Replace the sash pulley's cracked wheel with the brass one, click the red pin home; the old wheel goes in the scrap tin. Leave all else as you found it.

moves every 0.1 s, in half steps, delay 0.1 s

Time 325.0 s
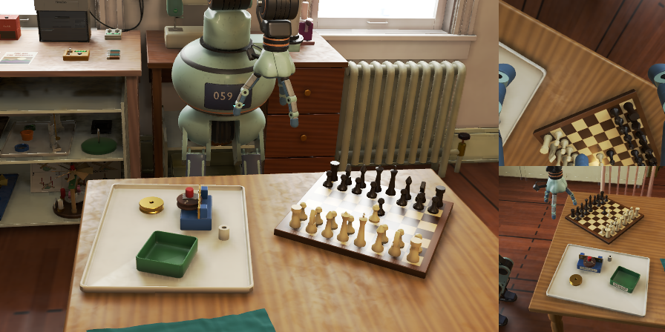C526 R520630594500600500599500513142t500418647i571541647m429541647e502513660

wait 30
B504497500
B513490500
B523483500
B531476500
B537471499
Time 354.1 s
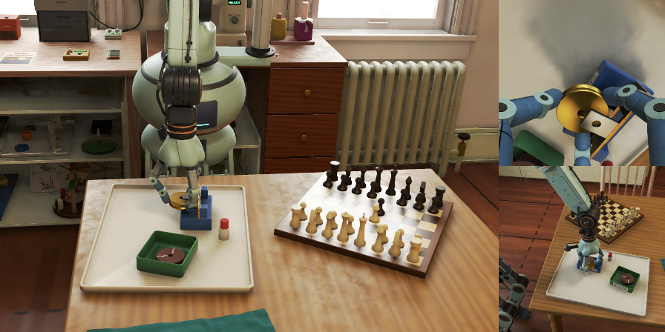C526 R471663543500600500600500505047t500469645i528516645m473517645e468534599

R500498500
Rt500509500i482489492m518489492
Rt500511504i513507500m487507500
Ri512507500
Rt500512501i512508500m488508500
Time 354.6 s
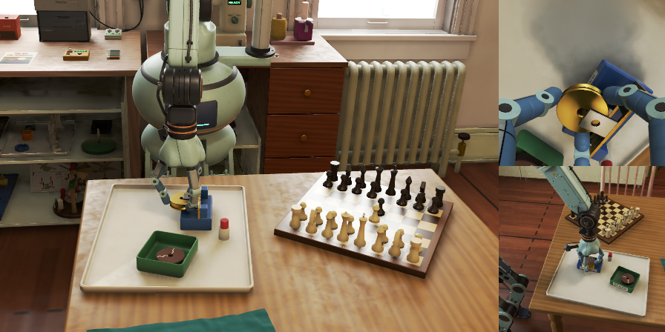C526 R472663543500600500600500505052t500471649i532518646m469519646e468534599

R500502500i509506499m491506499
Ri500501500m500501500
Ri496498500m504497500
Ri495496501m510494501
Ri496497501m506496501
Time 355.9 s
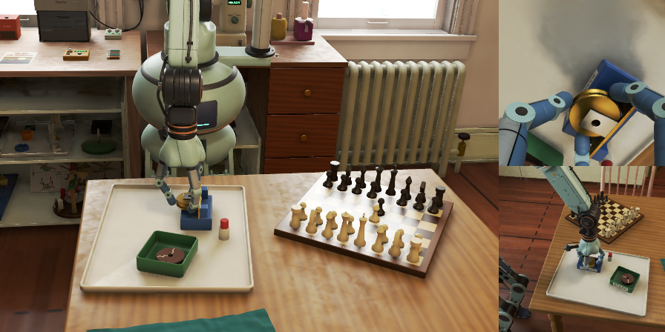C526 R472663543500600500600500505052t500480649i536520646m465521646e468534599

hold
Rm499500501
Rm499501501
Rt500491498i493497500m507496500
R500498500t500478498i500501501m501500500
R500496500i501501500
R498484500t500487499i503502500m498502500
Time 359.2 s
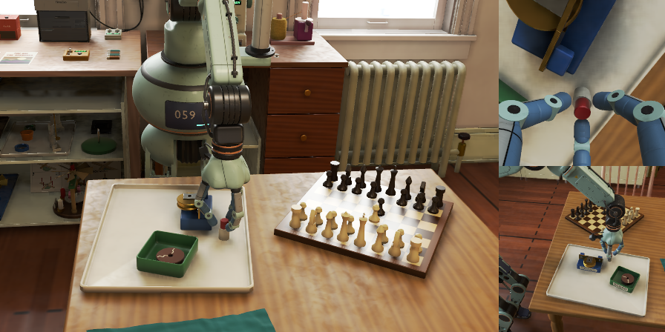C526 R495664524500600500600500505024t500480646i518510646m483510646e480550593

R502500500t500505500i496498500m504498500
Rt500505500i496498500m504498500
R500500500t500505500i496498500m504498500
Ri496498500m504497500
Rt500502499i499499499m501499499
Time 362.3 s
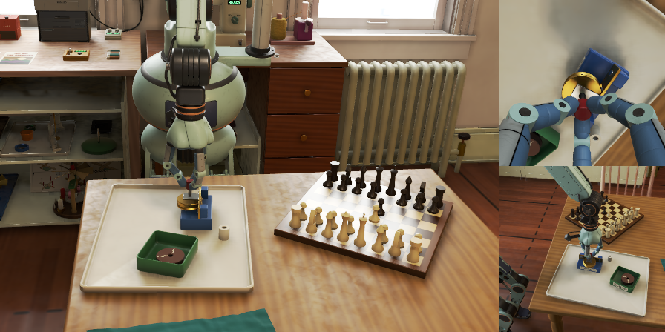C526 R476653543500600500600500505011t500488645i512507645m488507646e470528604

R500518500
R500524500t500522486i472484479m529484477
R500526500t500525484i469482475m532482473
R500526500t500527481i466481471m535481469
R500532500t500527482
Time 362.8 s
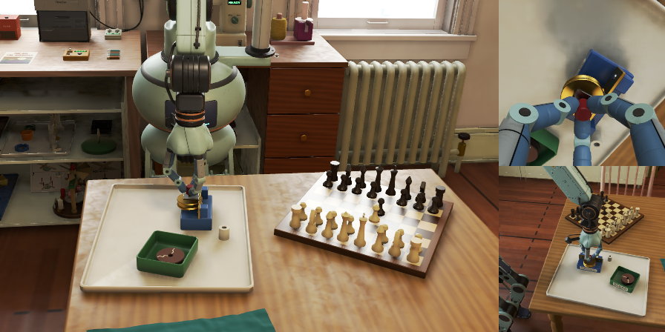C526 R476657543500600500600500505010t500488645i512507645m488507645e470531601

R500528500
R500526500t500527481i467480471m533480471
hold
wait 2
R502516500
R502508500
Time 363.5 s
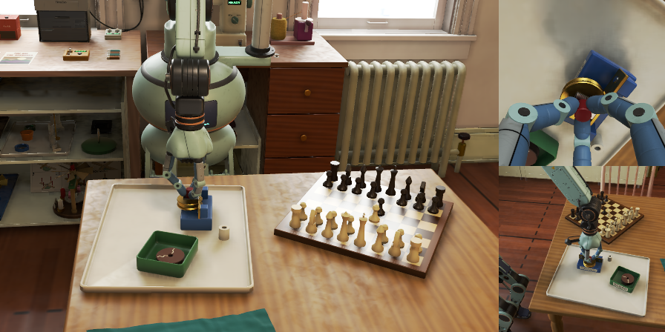C526 R475658543500600499600500505010t500488645i512507644m489507645e470531601

R500502500
R500496500
R500494500
Rt500525484i469483475m531482474
Rt500528481i467481471m534481470
hold
Rt500522487i473485480m527484480
R500498500t500508497i490494495m510494495
Rt500499500i501500500m499500500
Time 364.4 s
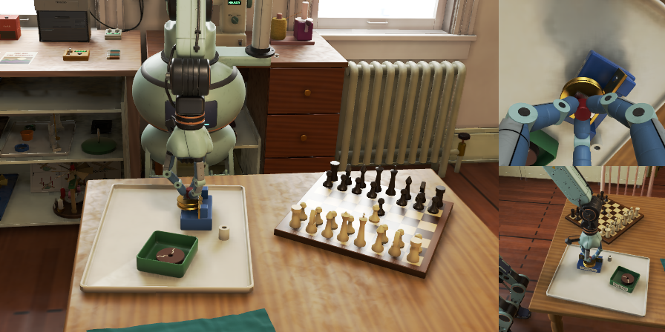C526 R476658543500600500600500505011t500488645i512507645m488507645e470531602

Rt500497500i502501500m498501500
Rt500495499i504502499m496502499
Rt500482500i515509500m485509500
R500498500i516510500m484509500
R500488500i511507501m488507501
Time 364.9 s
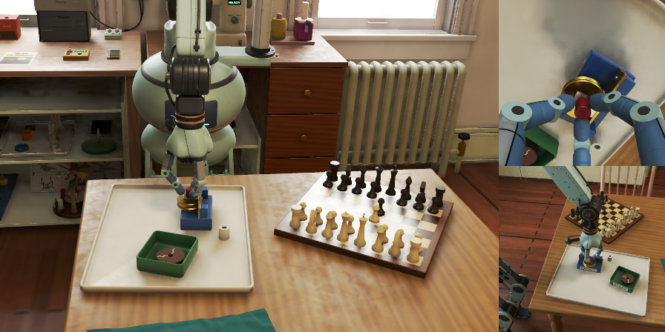C526 R476657543500600500600500505032t500475646i521512645m480512646e470530602

R498472500m495503501
R492450500
R485434501
R475430500t500500501
R467436498
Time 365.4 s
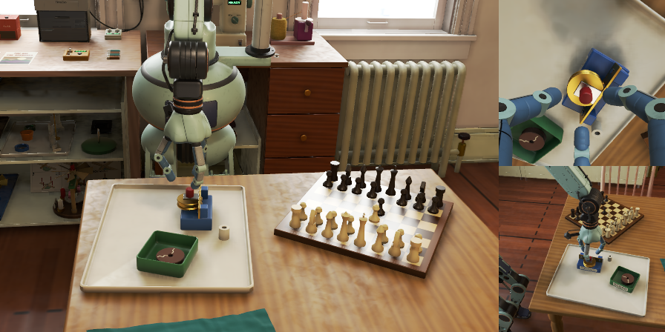C526 R473645543500600500600500505050t500467646i529517646m471517647e468522608

R471452499
R482468500
R492484500
R498496500
hold
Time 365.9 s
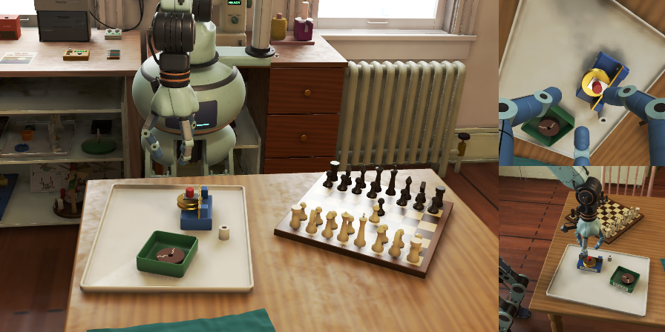C526 R468636543500600500600500505050t500467647i529517646m471517647e466519611

hold
hold
hold
hold
hold
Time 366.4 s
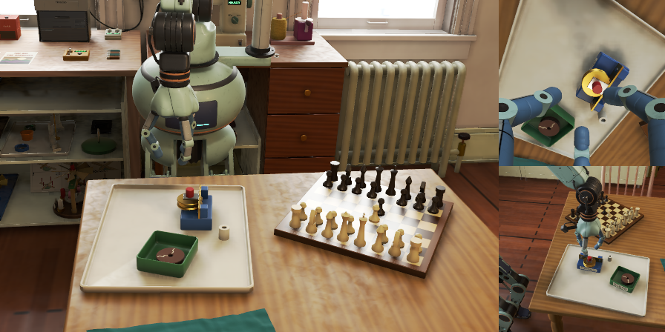C526 R468636543500600500600500505050t500467647i529517646m471517647e466519611

hold
hold
hold
hold
hold
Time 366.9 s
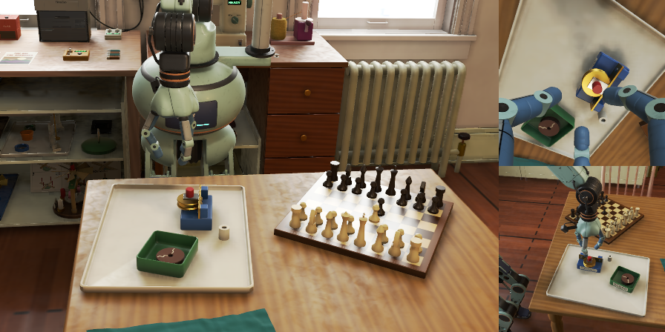C526 R468636543500600500600500505050t500467647i529517646m471517647e466519611

done
